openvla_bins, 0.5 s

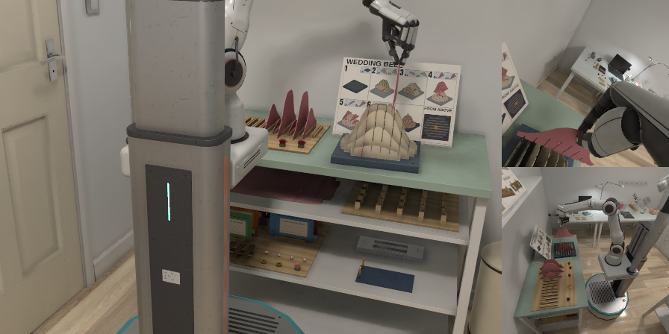R 464 -337 1752, 6 94 33, 91 8 -40, 0, tips 21 57 176, 23 75 178, 9 64 90, -14 61 80, -31 59 72. Base. Camera 1372, 2 -94 -35

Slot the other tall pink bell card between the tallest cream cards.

131 136 128 128 128 128 0 128 128 128 128 128 128 128 128 128 128 128 128 128 128 128 128 128 128
